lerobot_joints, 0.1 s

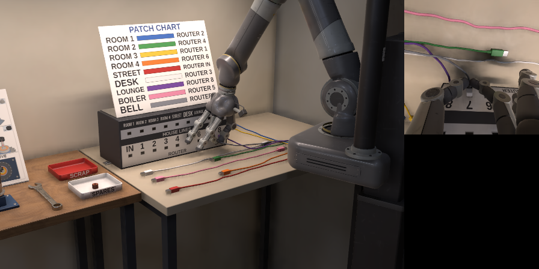R joints 2 20 0 127 -6 25 -87, 533 -21 53, 21 -1 -98, 21 98 3, 0, tips 0 -18 175, 30 109 170, 0 5 177, -30 108 170. Torso joints 773. Base. Camera -509 1372 604, 60 -75 -29, -78 -62 0
{"j1.pos": 2.4, "j2.pos": 19.6, "j3.pos": -0.2, "j4.pos": 127.2, "j5.pos": -6.2, "j6.pos": 24.5, "j7.pos": -86.7, "grip.pos": 0, "thumb_x.pos": 0.0, "thumb_y.pos": -18.1, "thumb_z.pos": 175.4, "index_x.pos": 30.3, "index_y.pos": 108.5, "index_z.pos": 170.0, "middle_x.pos": 0.0, "middle_y.pos": 5.0, "middle_z.pos": 177.0, "ring_x.pos": -30.3, "ring_y.pos": 107.7, "ring_z.pos": 170.0, "t1.pos": 773.2, "forward.pos": 0.0, "left.pos": 0.0, "turn_left.pos": 0.0}

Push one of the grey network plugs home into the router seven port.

{"j1.pos": 2.4, "j2.pos": 19.7, "j3.pos": -0.2, "j4.pos": 127.0, "j5.pos": -6.1, "j6.pos": 24.4, "j7.pos": -86.6, "grip.pos": 0, "thumb_x.pos": 0.0, "thumb_y.pos": 8.9, "thumb_z.pos": 162.4, "index_x.pos": 30.3, "index_y.pos": 109.6, "index_z.pos": 169.6, "middle_x.pos": 0.0, "middle_y.pos": -33.0, "middle_z.pos": 152.0, "ring_x.pos": -30.3, "ring_y.pos": 101.7, "ring_z.pos": 174.0, "t1.pos": 773.2, "forward.pos": 0.2, "left.pos": 0.0, "turn_left.pos": 0.0}
